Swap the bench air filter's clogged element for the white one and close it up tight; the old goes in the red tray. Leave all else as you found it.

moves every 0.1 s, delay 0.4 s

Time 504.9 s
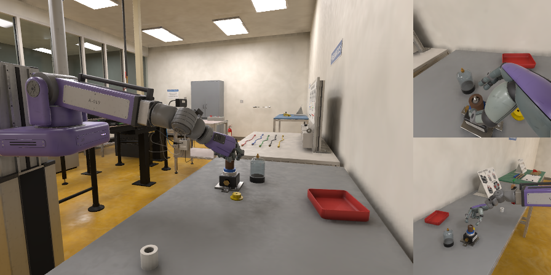C508 R521548466519572567596500473052t515514622i523581623m506581623r491531578l482532570e460509444

Ri500496500
Rt500499500i500497500m500499500
Rt500504499i500495500m500496499r500499497l501500499
Rt500499500i501500500m500497500r501500500l500500501
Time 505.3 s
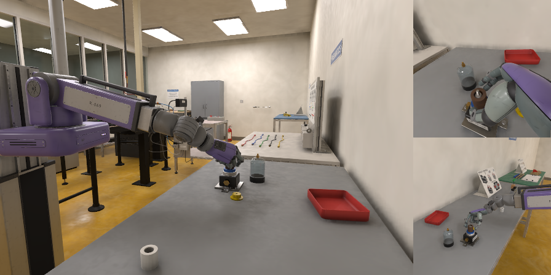C508 R522554467519572567596500473047t515517622i523581623m506577623r491531578l482532570e461514445

Rt500503500i501497500m500494500
Rt500505500i500495500
Rt500509500i500491500m500496500
Rt500509500i500492500m500495500r499500500
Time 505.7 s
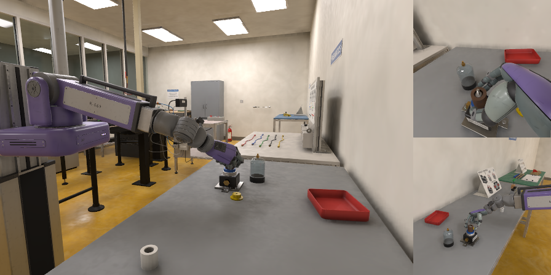C508 R522554468519572567596500473042t515519622i523577623m506574622r491531578l482532569e461514445

Rt500503500
Ri500499500m500499500
Rt501507498i499497500m500497499r500499498l501500499
Rt501515496i499494499m500494498r500499496l502499496
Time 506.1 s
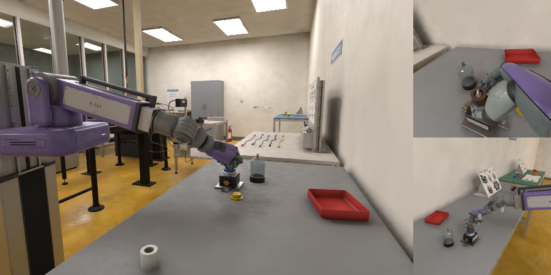C508 R522554468519572567596500473030t515525622i524570623m506570623r492531578l482532570e461514445

Rt502518494i499491498m500492497
Rt501516495r500499496l502499496
Rt502518495i499489498m499489497r500499496l502499496
Rr500499496
Rr500499496l501499496
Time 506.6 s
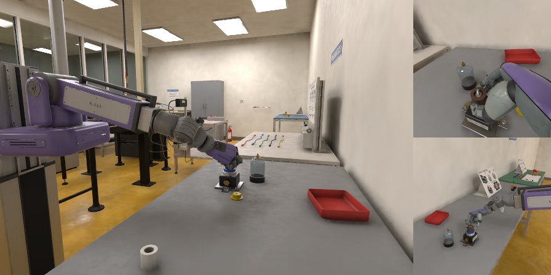C508 R522554468519572567596500473027t515527622i524569623m506569623r491531576l482532568e461514445

Rt502518494r500499496l501500496
R499494500
R499485500r500499496l500500498
R499477500r500499496l500500498
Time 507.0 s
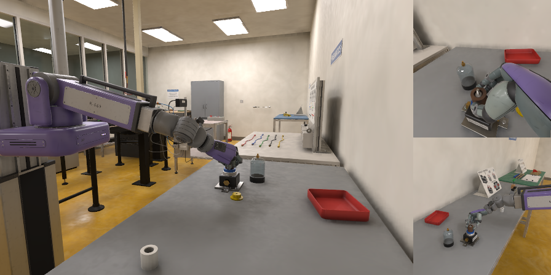C508 R522554467519572567596500473026t515527622i524568623m506568623r491530573l484530563e461514445

R499472500
R503472498500501500500r500500496l500501499
R508475495500502500500
R519480488501503500500
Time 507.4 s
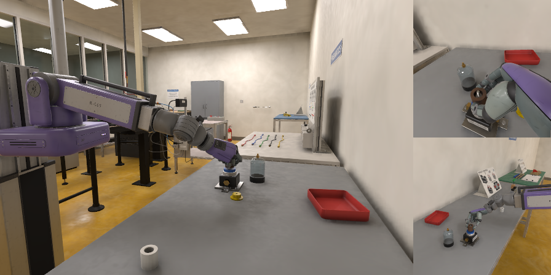C508 R522550467519572567596500473026t515527622i524568623m506568623r492528569l484530559e461510445

R532486481501505500500r500500497l501500500
R542493476500507500500
R547496473500508499500
R547499472500508499500
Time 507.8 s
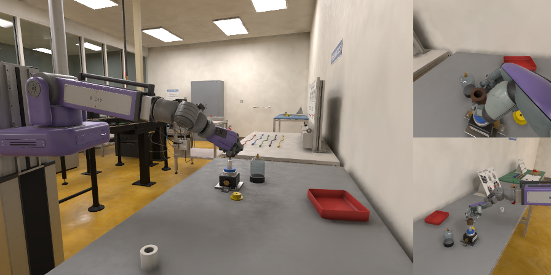C508 R524540466520572566596500471026t515527622i524568623m506567623r492528566l483531557e464502444

R547500472500508499500
R547502473500508500500
R548503473499509500500
R547505473499509499500
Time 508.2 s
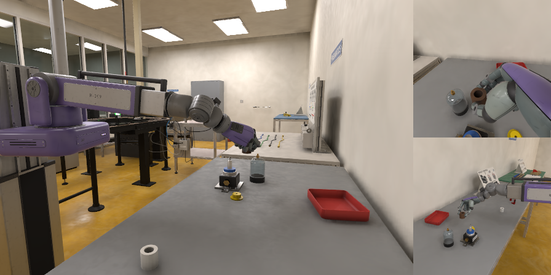C508 R541537457526572565593500463026t515527622i524568623m506567623r492528565l484531556e479501438

R547507473500509499500
R547510473500508499500
R546512473500508499500
R545515473499508500500
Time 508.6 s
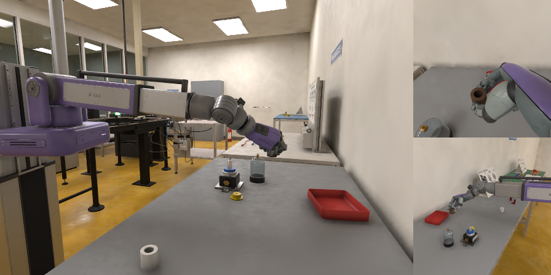C508 R560539446532572562588501453026t515527622i524568623m506567623r492528565l484531556e496502432

R544519474499509500500
R540525477499509499500
R534531480500508499500
R524531486500507499500
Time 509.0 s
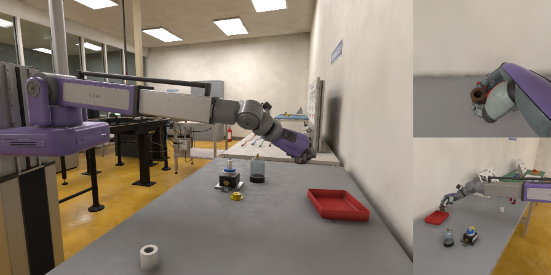C508 R579543435539572558583501444026t515527622i524568623m506567623r492528565l484531556e514507425

R512527492500505500500
R504518497499504500500
hold
hold
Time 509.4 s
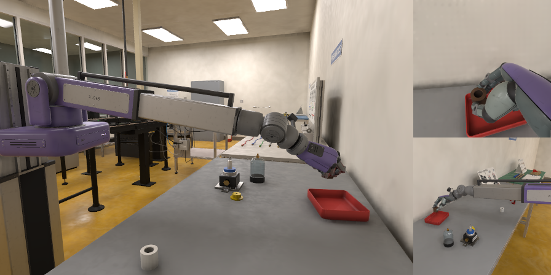C508 R595553426544572554577501436026t515527622i524568623m506567623r492528565l484531556e527517422

hold
R499507500
R499515500
R499521500t501518494m500491496r500501498l500500501
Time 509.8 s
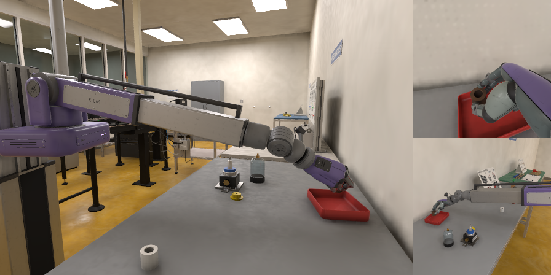C508 R597560424547572551574500433026t515527622i524568623m506567623r492528565l484531556e528521422

R499521500
R499518500
R499511500t500514496i499493499m500493498
Rt500505499i500498500m500498500r500500499l501500500
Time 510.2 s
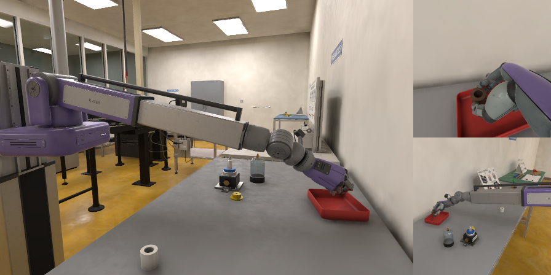C508 R597564424547572551574500433026t515527622i524568623m506567623r492528565l484531556e528525422

R499501500t500499500i500501500m500500501r500499500l501500500
Rm500501500
Rt500499500
Rt500499500i500501500m500501499
